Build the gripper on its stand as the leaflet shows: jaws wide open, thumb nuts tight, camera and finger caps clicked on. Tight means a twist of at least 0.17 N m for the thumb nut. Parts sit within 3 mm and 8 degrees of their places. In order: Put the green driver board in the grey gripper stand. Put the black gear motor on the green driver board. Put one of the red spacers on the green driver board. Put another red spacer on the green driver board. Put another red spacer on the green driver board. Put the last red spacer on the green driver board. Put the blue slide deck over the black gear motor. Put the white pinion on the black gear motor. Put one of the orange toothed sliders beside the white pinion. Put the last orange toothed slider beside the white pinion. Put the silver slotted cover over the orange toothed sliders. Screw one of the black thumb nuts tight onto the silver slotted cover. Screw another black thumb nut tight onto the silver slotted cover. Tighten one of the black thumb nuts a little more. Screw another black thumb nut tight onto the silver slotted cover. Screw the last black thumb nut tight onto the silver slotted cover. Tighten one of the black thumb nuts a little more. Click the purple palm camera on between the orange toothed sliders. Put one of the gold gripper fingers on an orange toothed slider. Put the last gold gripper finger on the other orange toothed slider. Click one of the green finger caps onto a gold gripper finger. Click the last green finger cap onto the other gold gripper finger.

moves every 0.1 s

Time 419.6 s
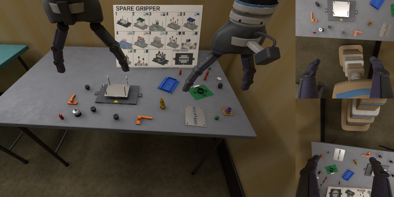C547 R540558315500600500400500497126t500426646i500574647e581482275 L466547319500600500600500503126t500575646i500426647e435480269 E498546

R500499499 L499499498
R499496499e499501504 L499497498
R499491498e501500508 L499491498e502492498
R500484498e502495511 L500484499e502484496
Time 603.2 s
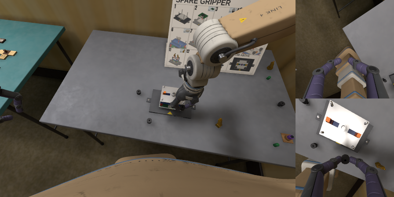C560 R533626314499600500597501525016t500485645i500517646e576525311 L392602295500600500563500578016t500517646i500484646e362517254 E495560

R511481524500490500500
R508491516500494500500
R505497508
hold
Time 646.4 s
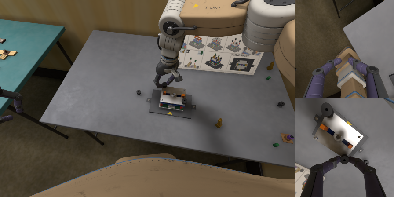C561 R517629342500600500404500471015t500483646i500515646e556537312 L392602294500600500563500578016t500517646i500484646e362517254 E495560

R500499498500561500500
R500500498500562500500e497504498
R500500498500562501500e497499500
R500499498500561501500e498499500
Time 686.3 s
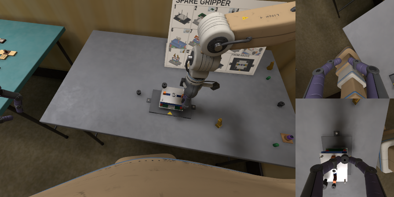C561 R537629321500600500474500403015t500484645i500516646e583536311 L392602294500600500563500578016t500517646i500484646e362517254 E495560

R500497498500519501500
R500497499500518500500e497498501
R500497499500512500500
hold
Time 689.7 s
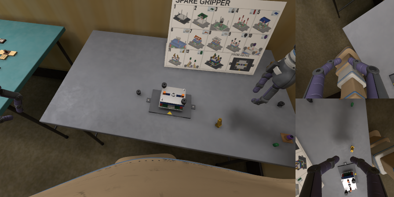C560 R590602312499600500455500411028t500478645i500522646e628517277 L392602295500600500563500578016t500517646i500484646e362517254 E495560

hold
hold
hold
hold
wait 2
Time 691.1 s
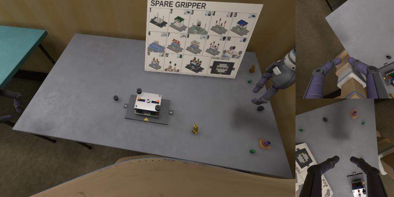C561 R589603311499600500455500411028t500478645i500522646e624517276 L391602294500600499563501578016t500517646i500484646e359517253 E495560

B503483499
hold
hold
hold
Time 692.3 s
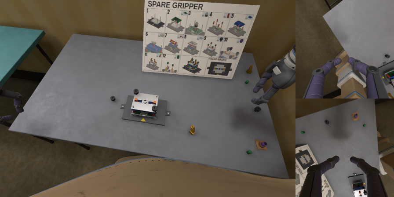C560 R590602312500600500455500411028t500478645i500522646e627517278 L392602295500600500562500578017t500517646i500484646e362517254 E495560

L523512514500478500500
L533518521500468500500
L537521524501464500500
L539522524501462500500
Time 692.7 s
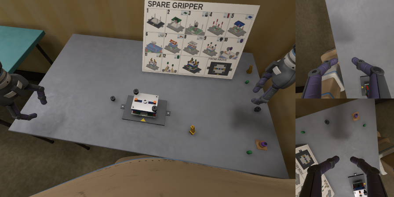C560 R590602312500600500455500411028t500478645i500522646e627517277 L406611304500600499521501598036t500526646i500474646e369517268 E495560

L539522524501461500500
L539522525501461500500e533511538
L538522524501461500500
L538521524501461500500
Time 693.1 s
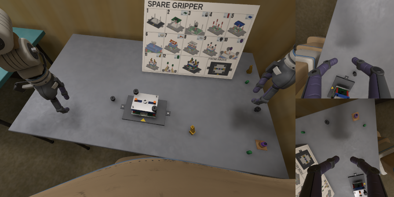C561 R590602311500600500455500411028t500478645i500522646e627517277 L421620314499600499466501594036t500526646i500474646e383523285 E495560

L538521525501462499500
L539522525501461499500
L538522525501461500500
L537522524501462500500
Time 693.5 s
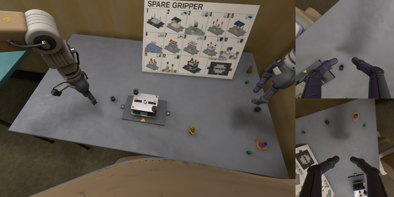C561 R590602311500600500455500411028t500478645i500522646e627517277 L438630325500600499422501562036t500526646i500474646e399532295 E495560

L537521524501462500500
L536521524501462500500
L533521522501466501500
L523519515502475500500
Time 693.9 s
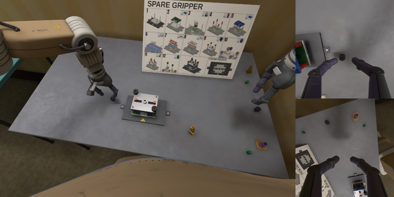C561 R590602311500600500455500411028t500478645i500522646e627517277 L453639335500600498401500516036t500526646i500474646e419543300 E495560

L512516508502485500500
L503509503501493500500
hold
hold
hold
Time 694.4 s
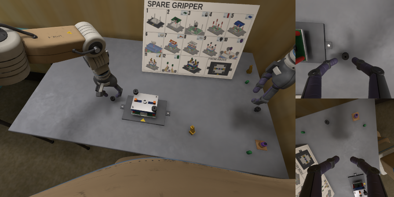C561 R589602311500600500455500411028t500478645i500522646e627517277 L455643336500600499400500506036t500526646i500474646e425548300 E495560

hold
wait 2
L498505498
L497511498501500500500
L498513498
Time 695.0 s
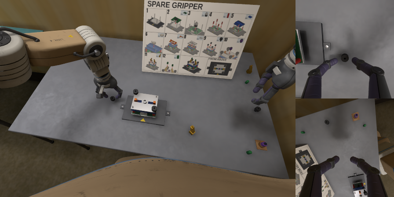C561 R589602311500600500455500411028t500478645i500522646e627517277 L454646336500600500400500507036t500526646i500474646e425549299 E495560

L498511499
L499509498
L499506498
L499502499
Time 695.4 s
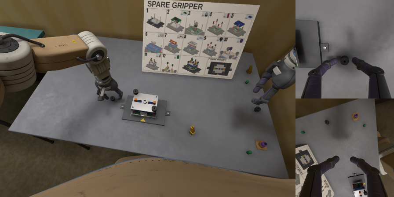C561 R589602311500600500455500411028t500478645i500522646e627517277 L454650336500600500400500507036t500526646i500474646e426552299 E495560

hold
hold
Lt500496500i500505500
hold
Lt500496500
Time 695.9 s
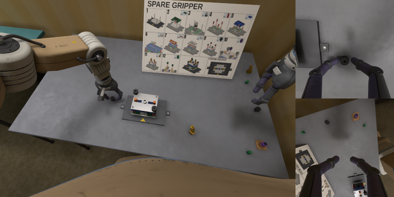C561 R589602311500600500455500411028t500478645i500522646e627517277 L454650336500600500400500507030t500523645i500477646e426552299 E495560

Lt500496500i500505500
hold
Lt500496500i500505500
Lt500496500i500505500
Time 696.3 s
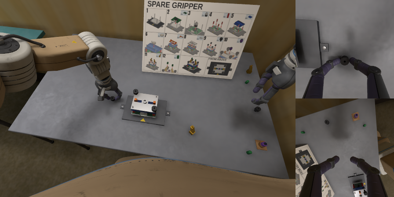C561 R589602311500600500455500411028t500478645i500522646e627517277 L454650336500600500400500507021t500519645i500482646e426552299 E495560

Li500505500
Li500505498
Lt500492497i500514494
Lt500485493i500523489
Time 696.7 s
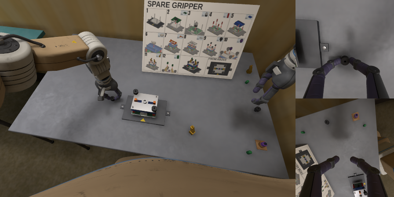C561 R589602311500600500455500411028t500478645i500522646e627517277 L454650336500600500400500507017t500518646i500484646e426552299 E495560

Lt500483493i500523489
Li500524489
hold
hold
L503485496500497500500
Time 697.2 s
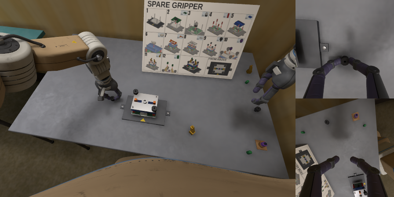C561 R589602311500600500455500411028t500478645i500522646e627517277 L454650336500600500400500507016t500517645i500485646e426552299 E495560

L508472492500493500500
L520465484500489500500e497480503
L531465475500486500500e506478504
L537465471500485500500e513473503
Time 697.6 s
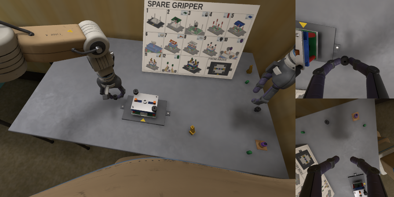C561 R590602311500600500455500411028t500478645i500522646e627517277 L462638331500600501400500492016t500517645i500485646e425544300 E495560

L537466471499485500500e518471501
L537467471499484500500e525469501
L533471473499486500500e524474498
L525481478499489500500e520484499
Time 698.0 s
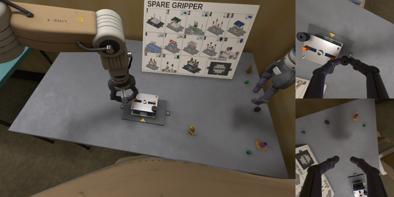C561 R589602311499600500455500411028t500478645i500522646e627517277 L477625320499600501404500471016t500517645i500485646e432533300 E495560

L516492485499493499500e513492499
L508497492e508495499
Le504497499
hold
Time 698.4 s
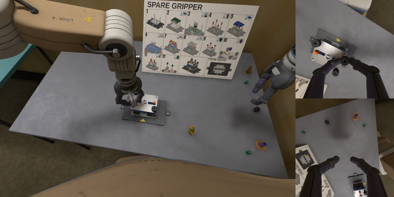C560 R589603312500600500455500411028t500478645i500522646e627517278 L481623316500600500406500465016t500517645i500485646e436530300 E495560

hold
hold
hold
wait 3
L499503499
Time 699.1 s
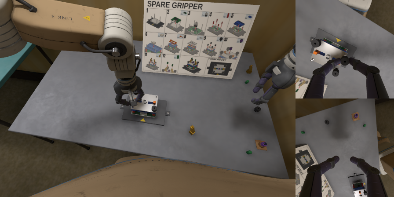C561 R589602311500600500455500411028t500478645i500522646e627517277 L481623316500600500406500465016t500517645i500485646e435530300 E495560

L499506500
L500505500
hold
L499499498
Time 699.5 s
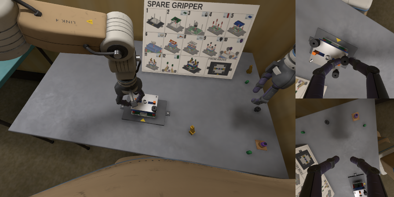C561 R589602311500600500455500411028t500478645i500522646e627517277 L482625317500600500406500465016t500517645i500485646e436531300 E495560

hold
L499499498
L499501499
L499504499
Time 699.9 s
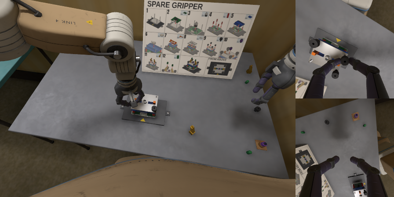C561 R589602311500600500455500411028t500478645i500522646e627517277 L482626317500600500406500465016t500517645i500485646e436532300 E495560

L499505498
L499505498
L499504499
L499504499
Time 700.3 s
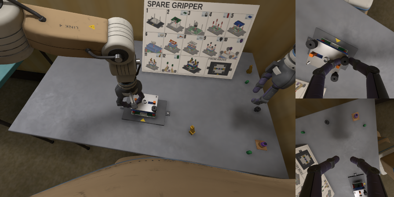C561 R589602311500600500455500411028t500478645i500522646e627517277 L482628316500600500406500465016t500517645i500485646e436533300 E495560

hold
hold
L499499499
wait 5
L499499498500524500500
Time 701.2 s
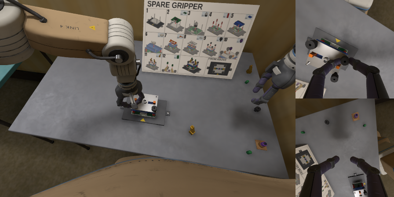C560 R589602312500600500455500411028t500478645i500522646e627517277 L482628316500600500406500465016t500517645i500485646e436534300 E495560

L499500497500548500500
L499500498500560500500
L499499498500559500500e508486498
L499499498500559500500
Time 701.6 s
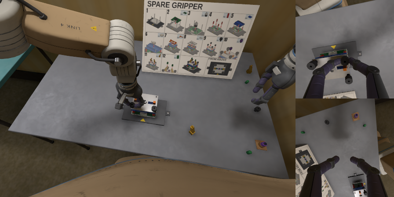C561 R589602311500600500455500411028t500478645i500522646e627517277 L482629316500600500408500539016t500517645i500485646e438529300 E495560

L498500498500559500500e506492498
L498500498500560500500e503498499
L498500498500561500500e501500500
L499500498500560500500e502501500
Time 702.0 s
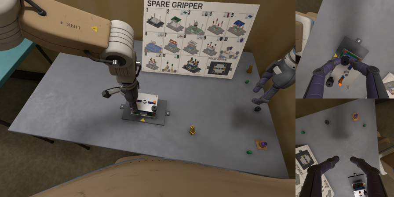C561 R589602311500600500455500411028t500478645i500522646e627517277 L481628316500600500469500595015t500517645i500485646e440526299 E495560

L499500498500560500500e502502500
L499500498500560500500e501500500
L499500498500560500500e499502501
L499500499500559500500e499503501
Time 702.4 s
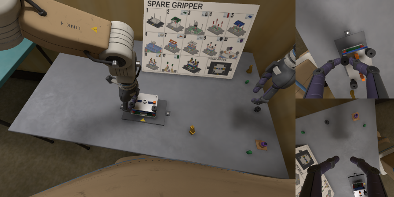C561 R589602311500600500455500411028t500478645i500522646e627517277 L482628316500600500551500586015t500517645i500485646e440526299 E495560

L499500499500561500500e499504501
L499500499500560500500
L499500499500560500500e502501500
L499499498500560500500e499504501
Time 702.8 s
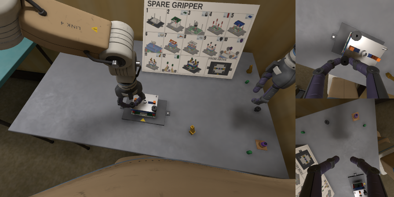C560 R589602312500600500455500411028t500478645i500522646e627517277 L481629316500600500599500517015t500517645i500485646e440526299 E495560

L499500499500561500500
L499500499500560500500e504500499
L499499498500560500500t500488495i500518493e501503500
L499500498500561500500t500496498i500506498
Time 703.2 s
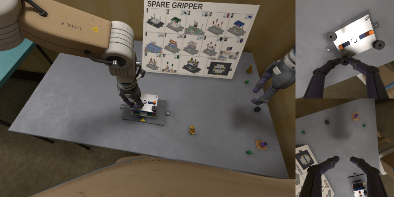C560 R589602311500600500455500411028t500478645i500522646e627517277 L481628316500600500576500436016t500517645i500485646e440526299 E495560

L499500498499556500500t500501500i500499500
L499499498500535500500t500503500i500497500
L499499499500510500500t500504501
L499499499500479500500t500503500
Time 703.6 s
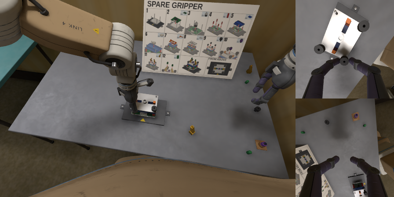C561 R589602311500600500455500411028t500478645i500522646e627517277 L481629316500600500535500406022t500519645i500481646e442524298 E495560

L499499499500456500500t500501500
L499499499500445499500
L499499499500443500500
L499499499500442500500
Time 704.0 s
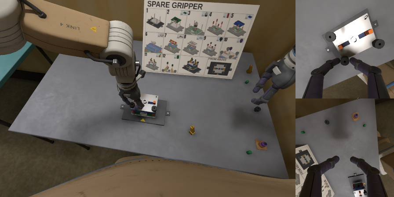C561 R589602311500600500455500411028t500478645i500522646e627517277 L481629316500600499587499451024t500521645i500481646e438529300 E495560

L500499499501442500500i500499500
L499498498501443500500t500501500i500498500
L499498498500442500500
L499499499500442500500e500511501
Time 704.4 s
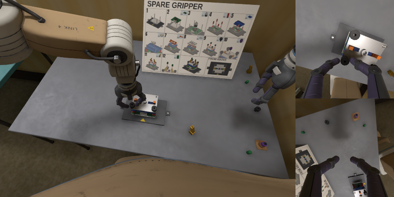C561 R589602311500600500455500411028t500478645i500522646e627517277 L482629316501600500595499531026t500521645i500479646e435534300 E495560

L499500499500442501500e502507499
L499499499500442501500e504500499
L499499498500441500500e502501500
L499498499500442500500t500501500e502501500
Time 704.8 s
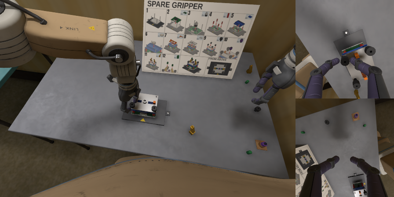C561 R589602311500600500455500411028t500478645i500522646e627517277 L481629316500600500541500591026t500521645i500479646e436536300 E495560

L499499499500442500500e502500499
L499499499500442500500e503501500
L499499498500442500500e503498500
L499499498500442500500e503499500
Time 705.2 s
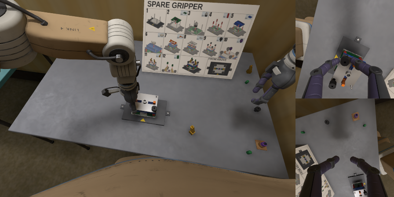C561 R589602311500600500455500411028t500478645i500522646e627517277 L481629316500600500460500592027t500522645i500479646e436536300 E495560

L499498499500442500500e502501500
L500498499500442500500e502501499
L499499499500443500500e503500500
L499499498501442500500e502500500
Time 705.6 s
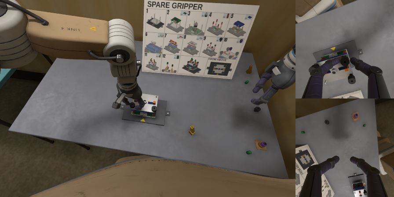C561 R589602311500600500455500411028t500478645i500522646e627517277 L482629316500600500405500532027t500522645i500479646e436536300 E495560

L499499498501442500500e502499500
L499498499500442500500
L499498499500442500500e503501500
L499499499500442500500e503501500
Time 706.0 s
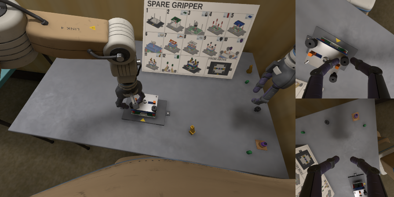C561 R589602311500600500455500411028t500478645i500522646e627517277 L481629316499600500413499451027t500522645i500479646e436536300 E495560

L499499499500443500500t500497500i500504500e503499500
L499499498500442500500
L499498499501446500500t500497500i500504500
L499499499501466500500t500497501i500501500
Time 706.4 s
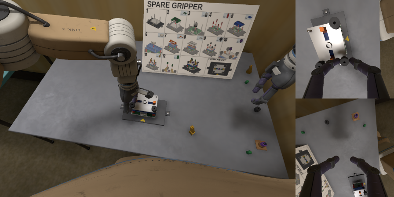C561 R589602311500600500455500411028t500478645i500522646e627517277 L482629316499600500475499403022t500519645i500481647e436538300 E495560

Lt500497501i500499500
Lt500496500i500499500
Li500506498
L499499499500500499500t500491496i500516494
